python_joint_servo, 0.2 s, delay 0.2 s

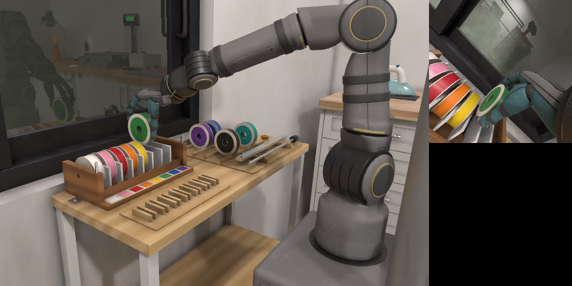R joints -67 -4 -49 116 -61 20 67, 534 106 112, 36 0 -93, 93 0 36, 70, tips 13 -4 105, 18 78 106, 4 79 105. Torso joints 424. Base. Camera -76 667 322, 55 -78 -30, -81 -58 2
arm.servo_j([-1.167, -0.068, -0.849, 2.018, -1.067, 0.340, 1.171])
arm.gripper.move(0.070)
arm.move_thumb(0.013, -0.004, 0.105)
arm.move_index(0.018, 0.078, 0.106)
arm.move_middle(0.004, 0.079, 0.105)
torso.move(0.424)
base.move(0.000, 0.000, 0.000)

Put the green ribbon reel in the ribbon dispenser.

arm.servo_j([-1.158, -0.058, -0.851, 2.026, -1.085, 0.322, 1.191])
arm.gripper.move(0.055)
arm.move_thumb(0.014, 0.011, 0.107)
arm.move_index(0.018, 0.069, 0.107)
arm.move_middle(0.004, 0.073, 0.105)
